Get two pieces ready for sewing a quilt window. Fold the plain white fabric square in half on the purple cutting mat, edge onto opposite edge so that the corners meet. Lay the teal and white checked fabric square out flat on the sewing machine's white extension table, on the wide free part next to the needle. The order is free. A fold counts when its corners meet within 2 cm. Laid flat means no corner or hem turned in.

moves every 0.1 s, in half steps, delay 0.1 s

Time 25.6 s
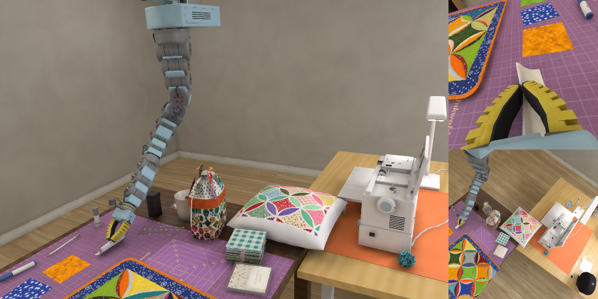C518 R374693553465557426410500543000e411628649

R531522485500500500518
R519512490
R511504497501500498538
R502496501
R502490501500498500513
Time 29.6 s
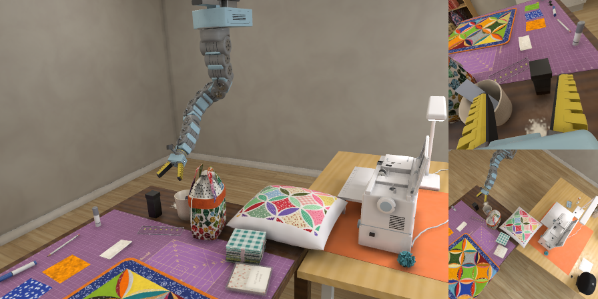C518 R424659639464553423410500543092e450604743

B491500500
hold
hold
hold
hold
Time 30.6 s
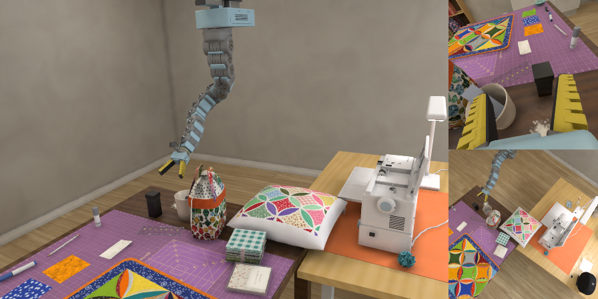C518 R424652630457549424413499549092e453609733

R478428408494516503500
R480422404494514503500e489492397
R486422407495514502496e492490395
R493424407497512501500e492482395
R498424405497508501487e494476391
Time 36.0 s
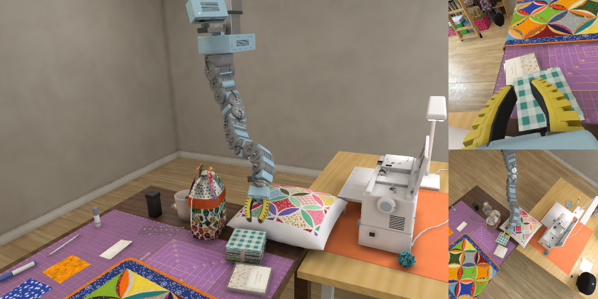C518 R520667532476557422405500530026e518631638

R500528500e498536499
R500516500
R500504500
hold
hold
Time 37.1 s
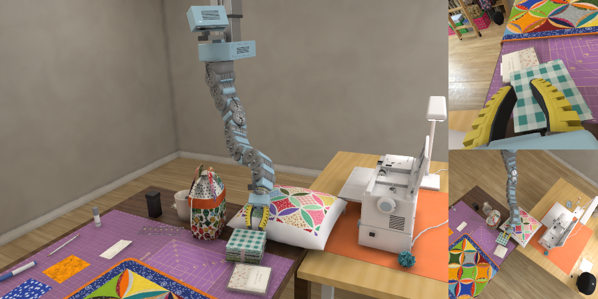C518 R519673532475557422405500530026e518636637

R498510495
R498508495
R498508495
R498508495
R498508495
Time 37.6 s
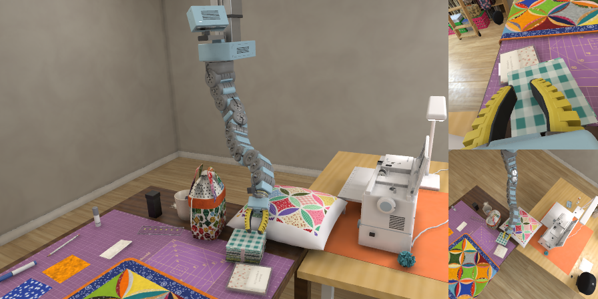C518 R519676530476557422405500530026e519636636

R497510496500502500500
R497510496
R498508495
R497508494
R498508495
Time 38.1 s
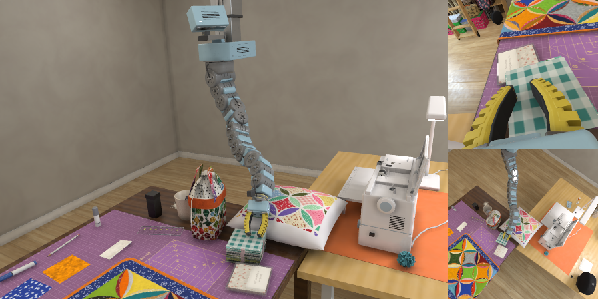C518 R518678529475557422405500531026e520635635

R500510500
R499512502
R497512501
R497510501
R499512502
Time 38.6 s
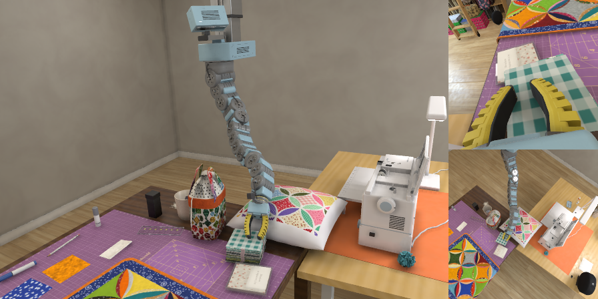C518 R518680528475557422405500531026e521635634

R499500502
R499500502
hold
hold
hold
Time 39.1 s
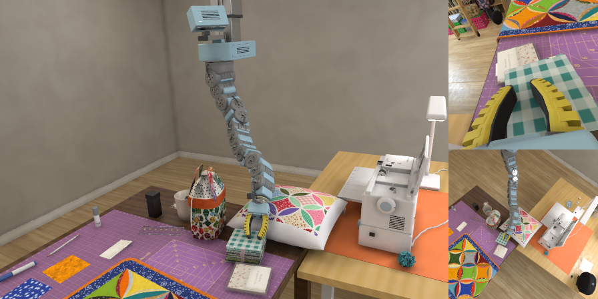C518 R518680528475557422405500531026e521635634

hold
R498504499
R498504499500500500495
hold
R498504499500500500490
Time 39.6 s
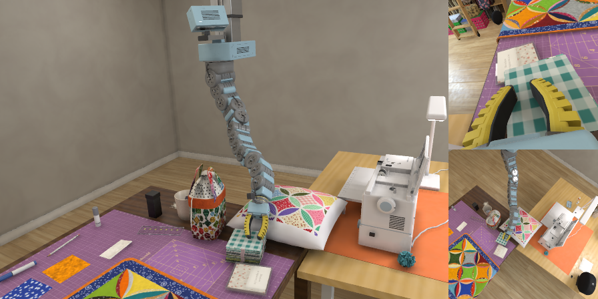C518 R518680528475557422405500531023e521635634

hold
R499504497500500500491
hold
R501504498500500500495
R500504500500500500495
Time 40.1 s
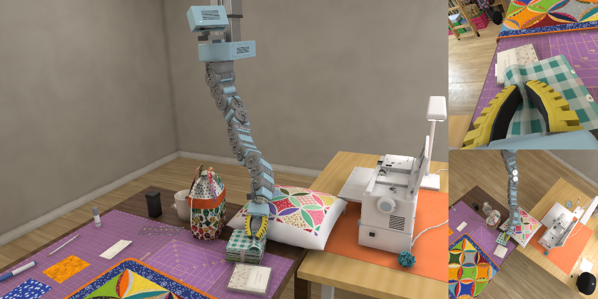C518 R517680528475557422405500531003e521634634

hold
R501502503
R502502505501500498506
hold
R503500504500500500495
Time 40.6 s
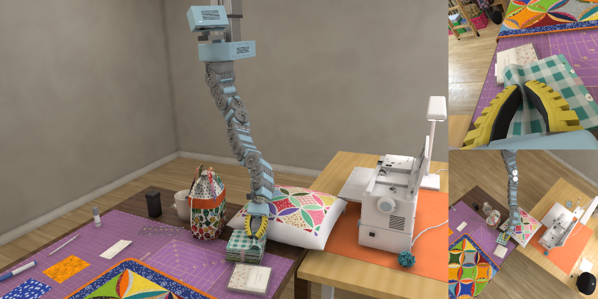C518 R518680528475558422405500531007e521635634

R503500504
hold
hold
hold
R501500503
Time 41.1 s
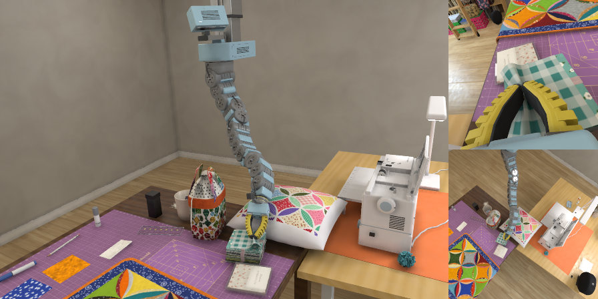C518 R518680529475557422405500531000e521635634

hold
R500502500
hold
hold
hold
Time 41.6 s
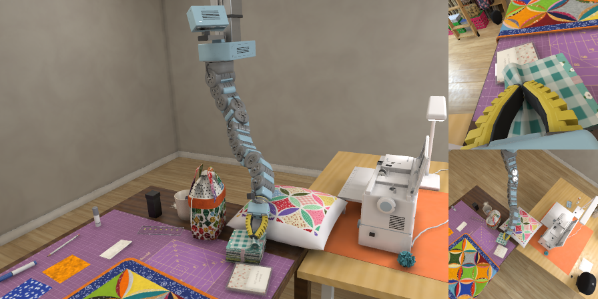C518 R518680529475557422405500531000e521635634

hold
hold
hold
R502502501
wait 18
R499496502
R499490502
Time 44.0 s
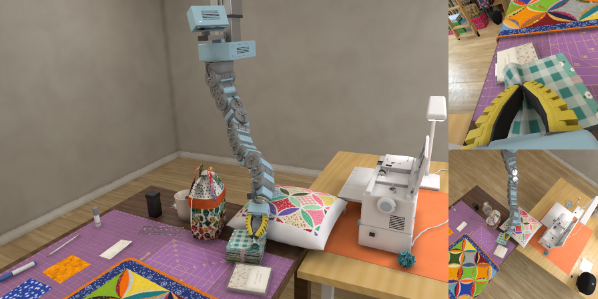C518 R518680529475557422405500531000e521635635

R493478501
R490462501
R489450503
R489446503
R493438501
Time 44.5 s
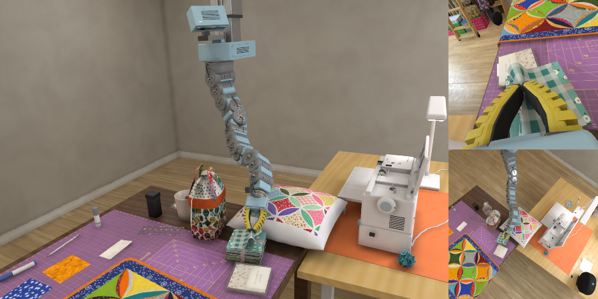C518 R516671530475558422405500531000e516634635

R498432499
R507424495
R510424494
R513432493
R510448494
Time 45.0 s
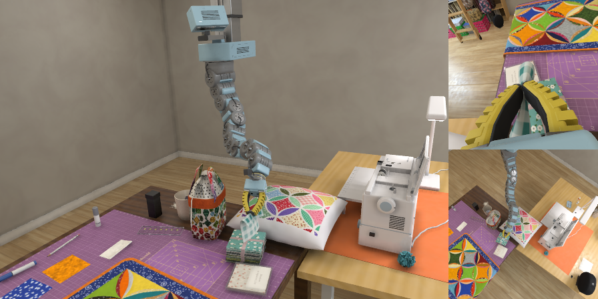C518 R517651529475557422405500530000e515626633

R506472497
hold
hold
hold
hold
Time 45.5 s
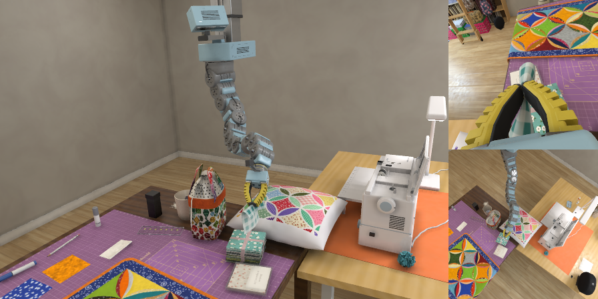C518 R518646529475557422405500531000e516624632

hold
hold
hold
hold
hold
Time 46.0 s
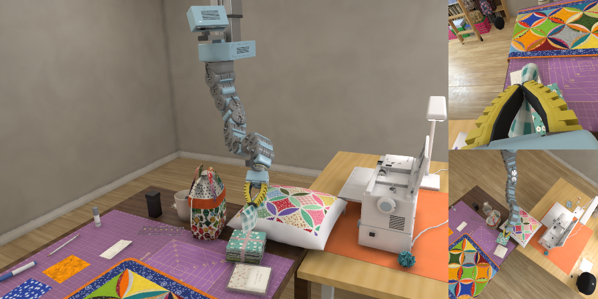C518 R518646529475557422405500531000e516624632

hold
hold
hold
hold
hold
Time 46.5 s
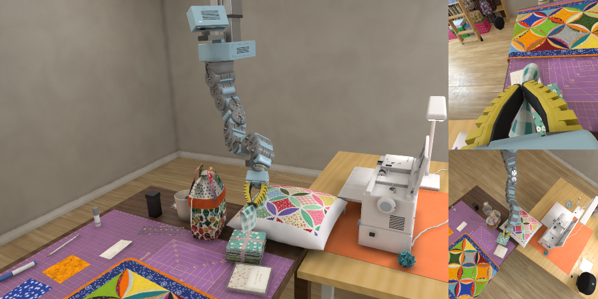C518 R518646529475557422405500531000e516624632

hold
hold
hold
hold
hold
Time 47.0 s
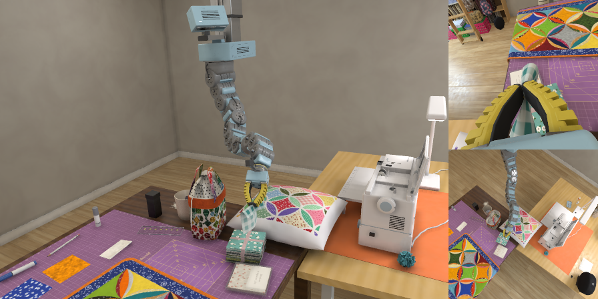C518 R518646529475557422405500531000e516624632

hold
hold
hold
hold
hold
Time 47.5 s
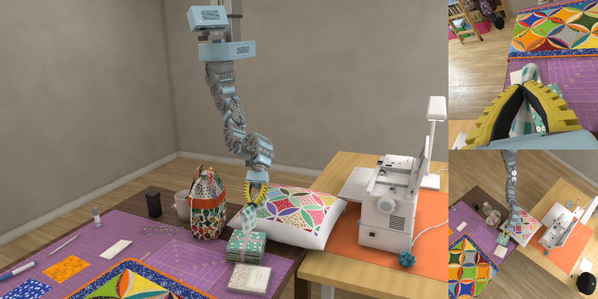C518 R518646529475557422405500531000e516624632

hold
hold
hold
hold
hold
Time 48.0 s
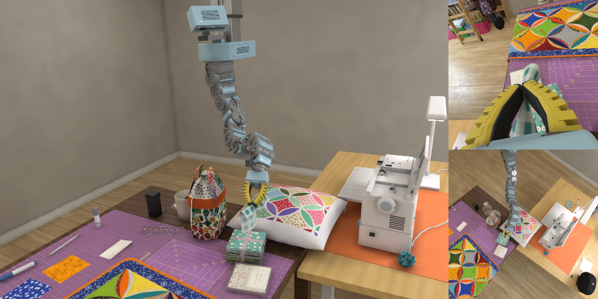C518 R518646529475557422405500531000e516624632

hold
hold
hold
hold
hold
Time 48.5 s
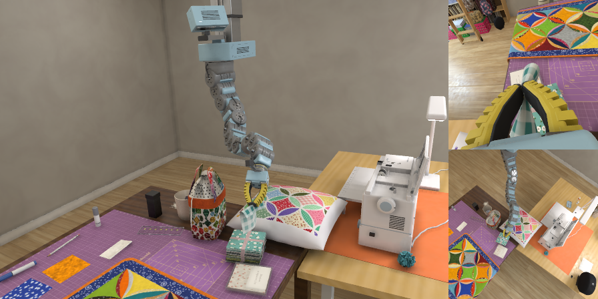C518 R518646529475557422405500531000e516624632

hold
hold
hold
hold
hold
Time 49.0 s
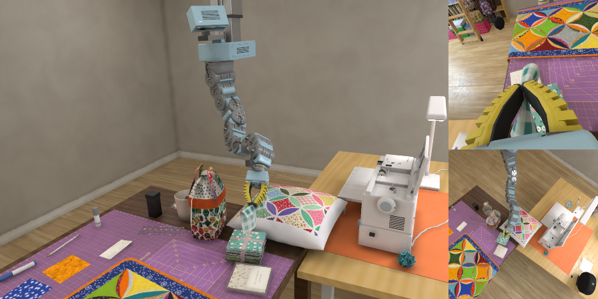C518 R518646529475557422405500531000e516624632

hold
hold
hold
hold
hold
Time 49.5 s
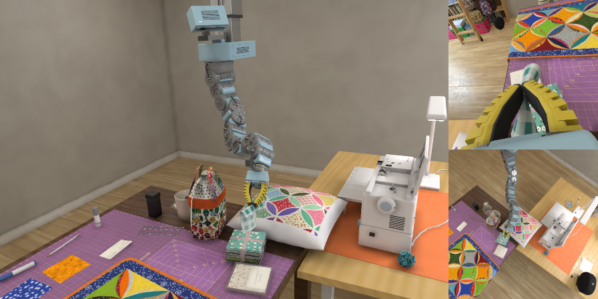C518 R518646529475557422405500531000e516624632

hold
hold
hold
hold
hold
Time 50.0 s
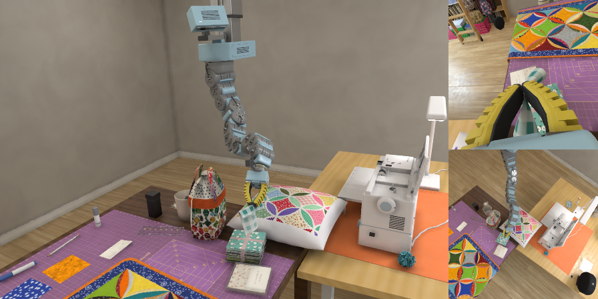C518 R518646529475557422405500531000e516624632

hold
hold
hold
hold
hold
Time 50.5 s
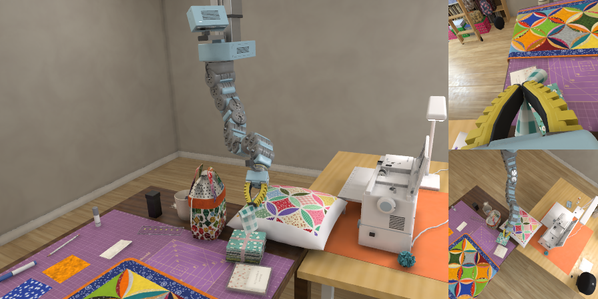C518 R518646529475557422405500531000e516624632

hold
R512484507500498500500
R530466517500494500500
R551448528497492501500
R568434538497490501500
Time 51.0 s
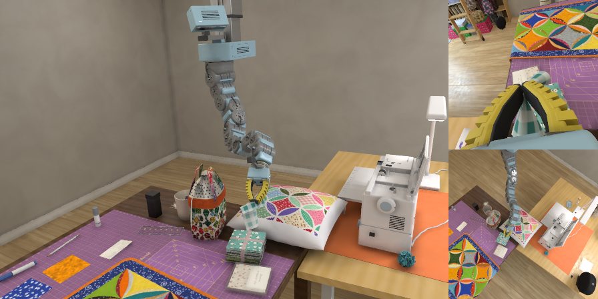C518 R522641532477557421404500528000e518623634

R582432546497486501500
R591436551497486501500
R596450558500484500500
R601460561500484500500
R599470565500484500500
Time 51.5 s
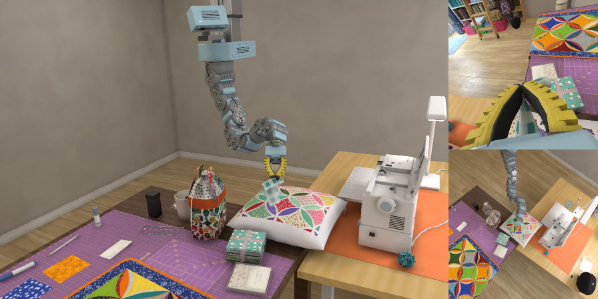C518 R546625546488555417401501515000e527619640

R602478568500482500500
R599486574500482500500
R598494578500482500500
R597498580501482498500
R594502582501480498500
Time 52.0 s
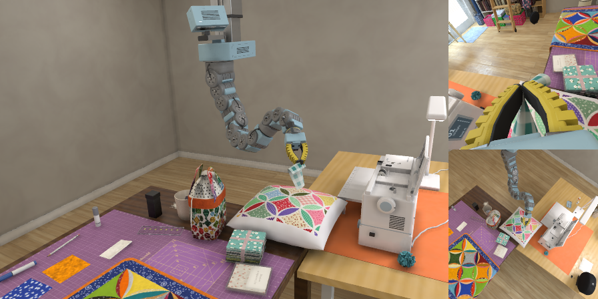C518 R573620567502554416400501498000e538621651

R590510585502480501500
R588516588502482501500
R587516590503480499500e540518555
R583516593503480499500
R581518593502480501500
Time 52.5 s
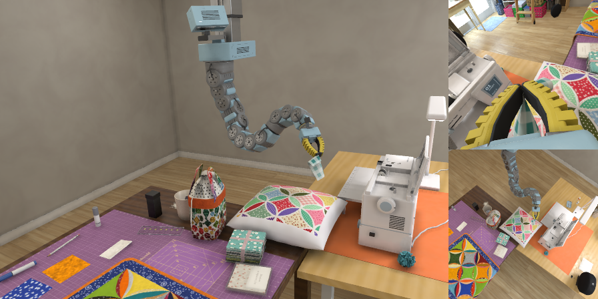C518 R597623591518555419402501479000e548625666

R579524592502480501500
R576528593503480502500
R575528595504480500500e531516554
R575528595504478500500e531518556
R575528595503478502500
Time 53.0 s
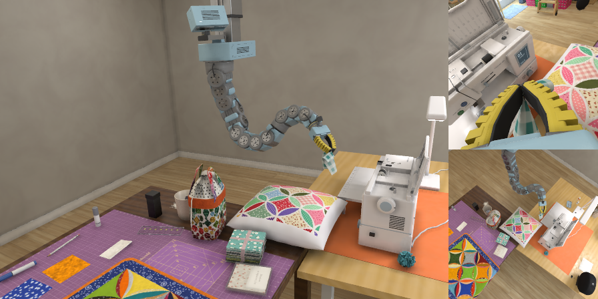C518 R618630618532557425408501461000e556630681

R575528590502478501500
R578530590503476499500
R579534588503474499500
R583534585503474499500e528514548
R587534578503474499500e532512545
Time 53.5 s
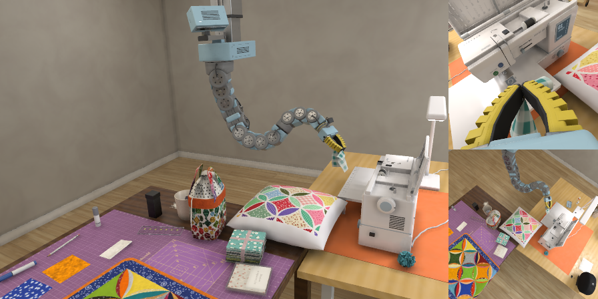C518 R640639643547559435419501442000e563633694

R591536567500472500500
R588538552500472500500
R587538537499474497500
R587534521497476496500
R581532506499478497500
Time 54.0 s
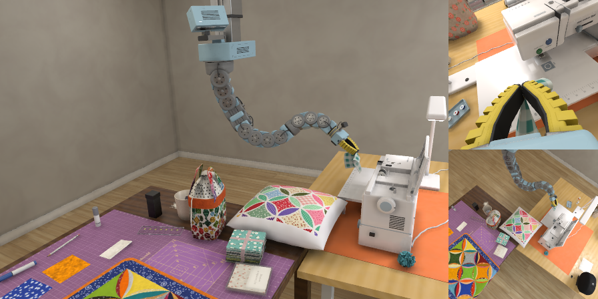C518 R664650659561559448435500424000e574634700

R573532497499480497500
R563532494497484496500
R549538507499490497500
R533546523498494499500
R525544533
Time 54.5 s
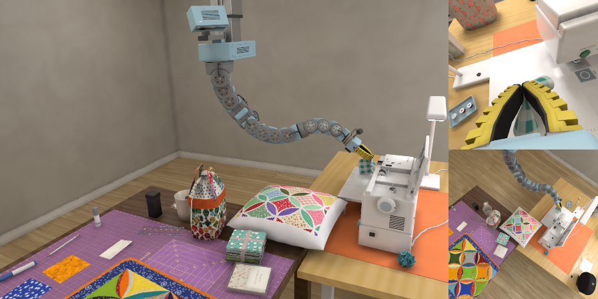C518 R682660661568558456446500416000e583633702

R523538533
R524534534
R522532535
R520528534
R519524531
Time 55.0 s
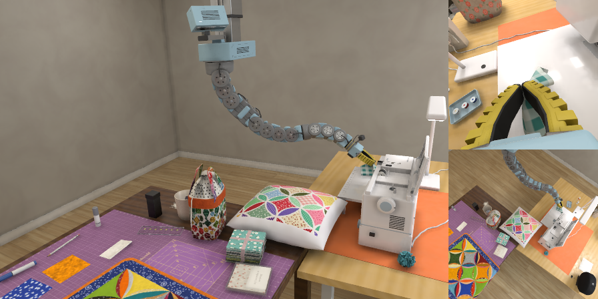C518 R689670671569557456447499415000e588634710

R519518531
R518516526
R510508515
hold
hold
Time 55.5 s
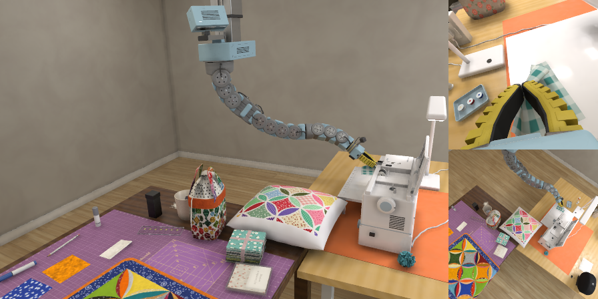C518 R693674678569557456447500415000e591632715

hold
R500500500
hold
hold
hold
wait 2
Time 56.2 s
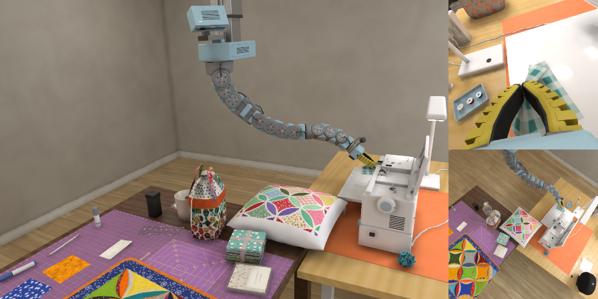C518 R693674677569557456447499415000e591632714

hold
hold
hold
hold
hold
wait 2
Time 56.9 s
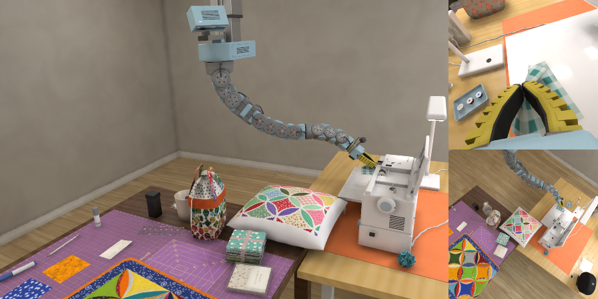C518 R693674677569557456447499415000e591632714

hold
hold
hold
hold
hold
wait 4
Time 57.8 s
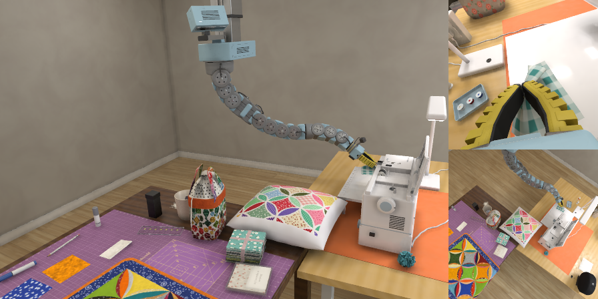C518 R693674677569557456447499415000e591632714

hold
hold
hold
hold
hold
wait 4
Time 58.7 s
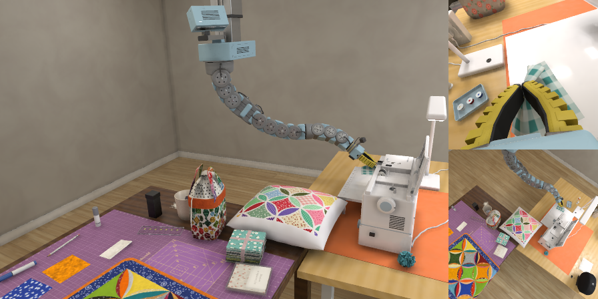C518 R693674677569557456447499415000e591632714

hold
hold
hold
hold
hold
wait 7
